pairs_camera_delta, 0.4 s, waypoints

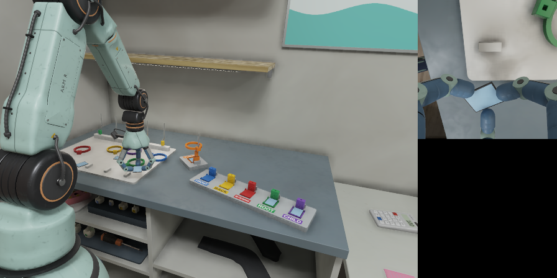R -255 107 929, -4 94 35, 77 -19 61, 31, tips 0 -25 133, 17 10 131, -22 13 133. Base. Camera 487, 4 -94 -35

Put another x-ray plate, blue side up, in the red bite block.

position x=+69 y=+6 z=-16 rotation rx=+0.7 ry=-23.4 rz=-8.1 grip=-15 thumb thumb_x=+0 thumb_y=+3 thumb_z=-2 index index_x=-2 index_y=-1 index_z=-1 middle middle_x=+4 middle_y=-5 middle_z=-3
